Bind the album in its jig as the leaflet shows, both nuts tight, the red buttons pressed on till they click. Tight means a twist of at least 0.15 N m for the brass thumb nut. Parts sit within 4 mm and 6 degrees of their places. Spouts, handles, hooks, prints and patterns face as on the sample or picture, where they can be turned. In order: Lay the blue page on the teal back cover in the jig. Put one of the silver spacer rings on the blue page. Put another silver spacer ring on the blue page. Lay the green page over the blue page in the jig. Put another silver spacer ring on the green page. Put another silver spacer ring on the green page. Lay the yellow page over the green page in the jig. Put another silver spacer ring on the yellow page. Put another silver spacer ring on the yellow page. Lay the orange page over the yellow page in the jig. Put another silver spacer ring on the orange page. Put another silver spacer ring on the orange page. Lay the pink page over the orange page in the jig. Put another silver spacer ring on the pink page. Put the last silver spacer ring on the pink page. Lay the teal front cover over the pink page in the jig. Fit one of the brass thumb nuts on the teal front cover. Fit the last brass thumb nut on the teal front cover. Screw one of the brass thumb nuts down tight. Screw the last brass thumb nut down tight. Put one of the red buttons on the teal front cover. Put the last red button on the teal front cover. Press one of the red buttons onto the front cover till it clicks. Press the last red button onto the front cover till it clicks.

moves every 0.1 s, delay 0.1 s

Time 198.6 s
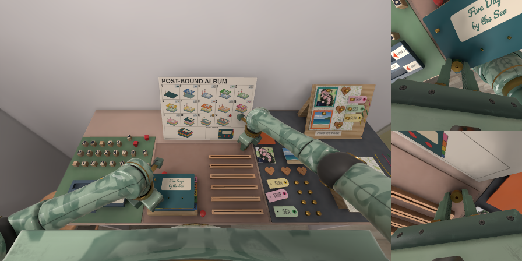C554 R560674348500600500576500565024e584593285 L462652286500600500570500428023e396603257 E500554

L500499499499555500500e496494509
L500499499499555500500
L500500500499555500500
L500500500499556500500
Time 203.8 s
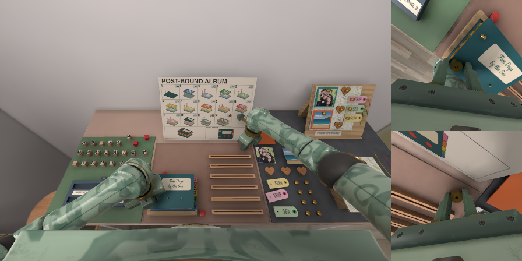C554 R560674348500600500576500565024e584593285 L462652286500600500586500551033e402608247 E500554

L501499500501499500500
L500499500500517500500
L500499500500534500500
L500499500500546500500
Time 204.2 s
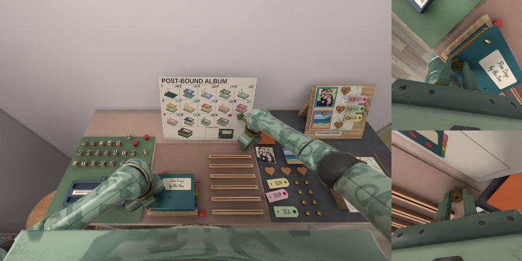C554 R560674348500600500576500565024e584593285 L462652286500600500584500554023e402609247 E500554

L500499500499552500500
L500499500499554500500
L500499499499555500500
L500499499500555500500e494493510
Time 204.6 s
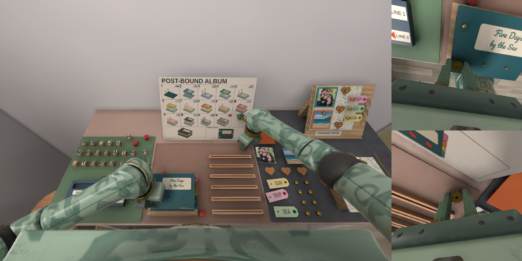C554 R560674348500600500576500565024e584593285 L462652286500600500598500482023e398605253 E500554

L500499500499555500500
L500499499499555500500
L500499500499555499500
L500499500499555499500
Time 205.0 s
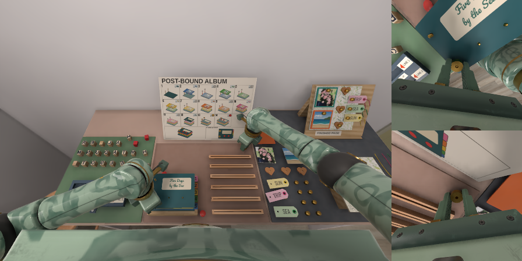C554 R560674348500600500576500565024e584593285 L462652286500600500553500415023e395602258 E500554

L500499499499555500500e496494508
L500499499499555500500
L500499499499555500500
L499499499499555500500
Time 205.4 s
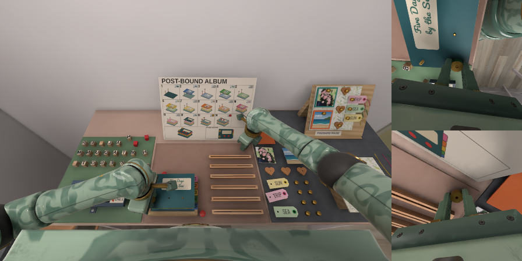C554 R560674348500600500576500565024e584593285 L462652286500600500473500404022e393599262 E500554

L499499499499555500500
L499499499499555500500
L499499499499555500500e498496507
L500499499499555500500
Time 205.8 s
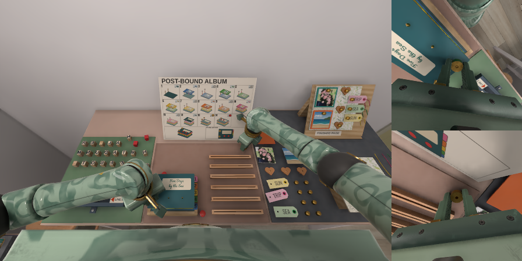C554 R560674348500600500576500565024e584593285 L462652286500600501411501455022e392596266 E500554

L500499499499556500500
L499499499499556500500
L499499499499555500500
L499499499499553500500
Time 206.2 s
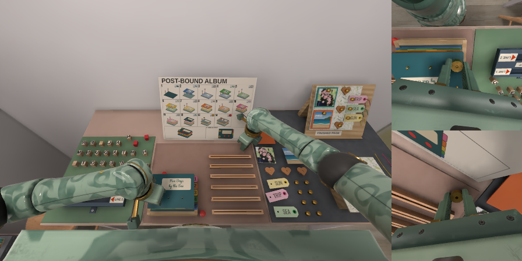C554 R560674348500600500576500565024e584593285 L462652286500600500406500535022e391593270 E500554

L499499499499548500500
L499499499499535500500
L499499499500520500500
L499499499500509501500
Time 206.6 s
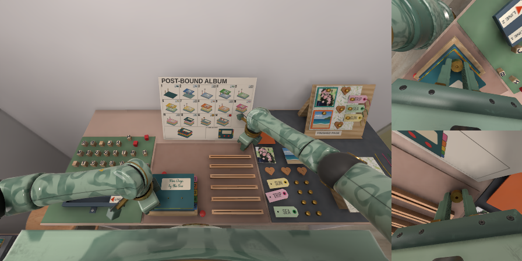C554 R560674348500600500576500565024e584593285 L462652286501600500448500585023e390591273 E500554

L499499499500504501500
hold
hold
R500494499 L499499499500501500512
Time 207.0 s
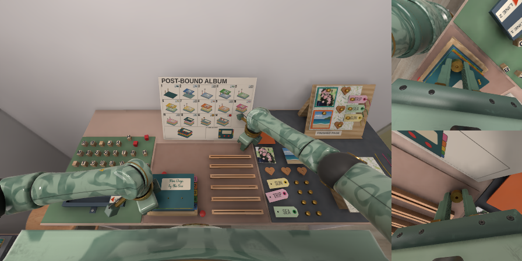C554 R559674348500600500576500565024e584593285 L462652286500600500455500589023e390590273 E500554

R499486499500498500500
R496476497500494500500
R491468495500491500500
R481469491500487500500
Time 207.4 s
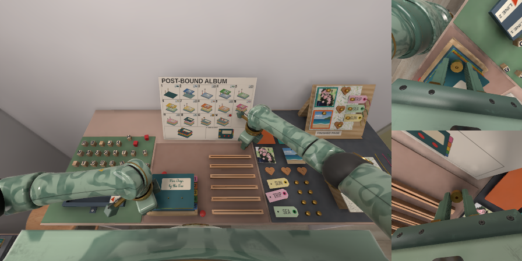C554 R559668348500600500573500568024e587592284 L462652286500600500455500590035e390590273 E500554

R472474486500483500500
R461482481499482500500 L500497500e501501498
R454488477499482500500 L500491500500499500500
R451491476500482500500 L500475500500496500500
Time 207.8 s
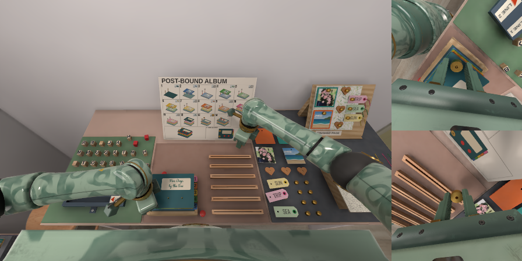C554 R547657342500600500556500583024e589591284 L462651286500600500456500590035e390591273 E500554

R452492476500482500500 L499461501500493500500
R452492476499482500500 L494459502500491500500
R451492476499483500500 L486464504500489500500
R450492476500483500500 L474476506500488501500
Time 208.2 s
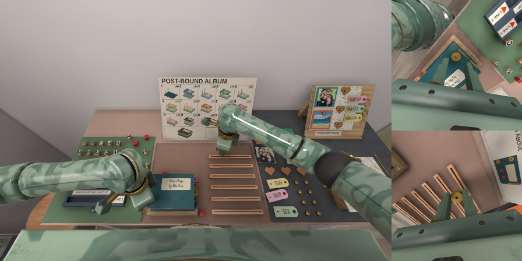C554 R523653331501600500528500596024e578594287 L460636287500600500446500584035e386582278 E500554

R451492476500482501500 L465489509499488501500
R451492476500482501500 L456501511499488500500
R451491476500482500500 L450508512500488500500
R451491476500482500500 L448511513500488500500
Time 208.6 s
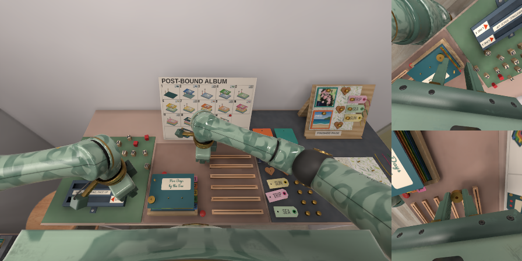C554 R504650323500600500505500600024e568595289 L446632291500600500433500574035e376574271 E500554

R451492475500483501500 L449511514500488500500
R452492476500483501500 L451510513500489500500
R453492476500482500500 L456509511501490501500
R453491476500482500500 L468506508501493501500
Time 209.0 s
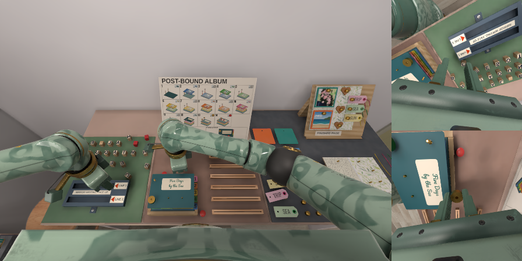C554 R482647313500600500479500598024e551594290 L425637297501600499421501562035e366563258 E500554

R455492478500484501500 L481503505500496500500
R466494483500488501500 L492501502500498500500
R477495488500492501500 L498500500
R489497494500496500500
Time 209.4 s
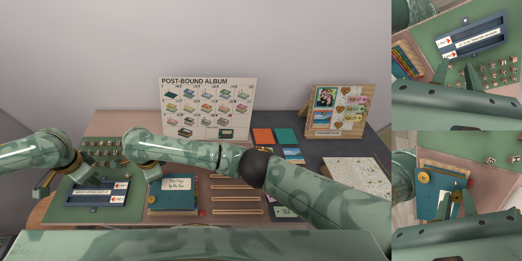C554 R463644303500600500455500589024e532590288 L415639300500600500417500555035e364559254 E500554

R497499498500498500500
hold
hold
hold
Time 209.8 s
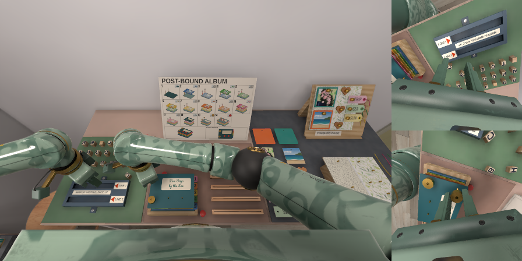C554 R461644303500600500452500588024e531590287 L415639300500600500417500555035e364559254 E500554

hold
R501503500
R502506501
R503509502
R502510502
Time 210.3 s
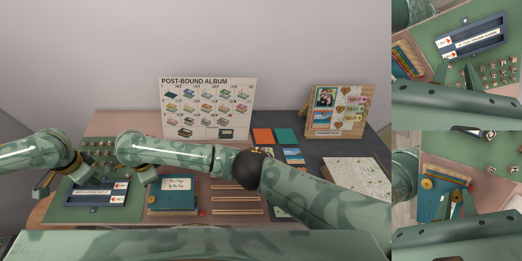C554 R461645303500600500452500588024e532590287 L415639300500600500417500555035e364559254 E500554

R501509501
R501507500
R500505500
R500504500
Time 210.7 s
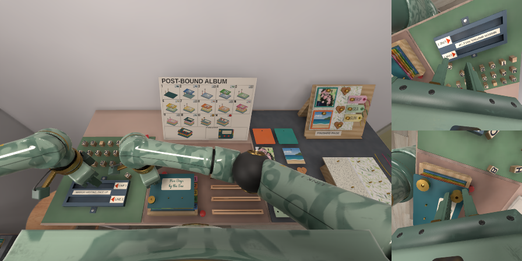C554 R462650304500600500452500588024e532592286 L415639300500600500417500555035e364559254 E500554

hold
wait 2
R500500499
R500502499
R501504500
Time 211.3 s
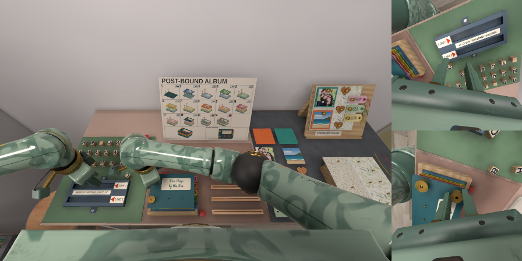C554 R461650303500600500452500588024e532592286 L415639300500600500417500555035e364559254 E500554

R501505500
R500503500500502500500
R500502500500507500500
R500502500500523500500
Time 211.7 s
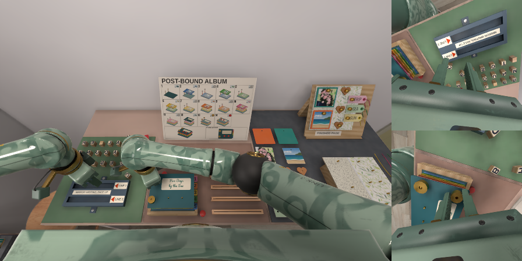C554 R461652304500600500453500588024e531592285 L415639300500600500417500555035e364559254 E500554

R500502500500539500500
R500502500500549500500
R500502499500554500500e500502498
R500502499500556500500
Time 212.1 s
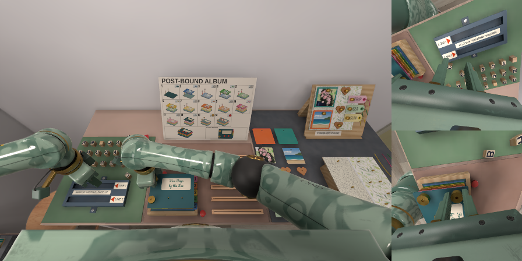C554 R461652304500600500502500600024e531594284 L415639300500600500417500555035e364559254 E500554

R500502499500556500500
R500501499500555500500e500499501
R500501499499555500500
R500501499499556500500e499501499
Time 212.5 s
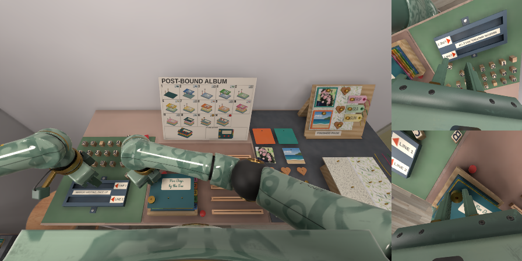C554 R462652304500600501575500566024e531594283 L415639300500600500417500555035e364559254 E500554

R500501499500556500500e500499502
R500501499500555500500
R500501499500554500500e499502497
R500501499500549500500e499501499
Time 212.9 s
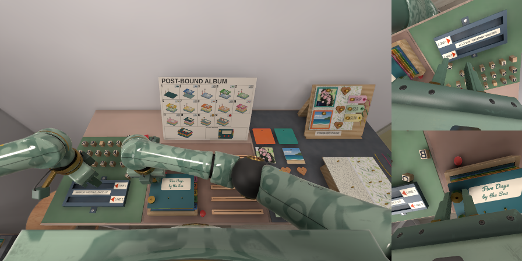C554 R462652304500600500599500489024e531594283 L415639300500600500417500555035e364559254 E500554

R499501499500541500500
R499501499500525500500
R499501499500511500500
hold
